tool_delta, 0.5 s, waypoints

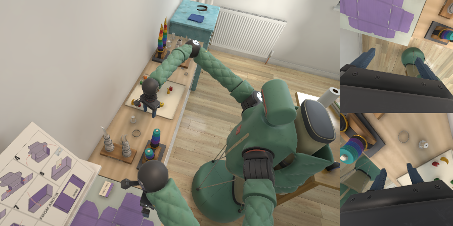R -30 893 728, 0 100 0, -77 0 64, 56. L 7 753 213, 0 100 0, 23 0 97, 110. Base. Camera 1102, 8 77 63, 100 -10 0

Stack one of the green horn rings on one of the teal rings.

R362628563499500552500 L500500500 B500500500
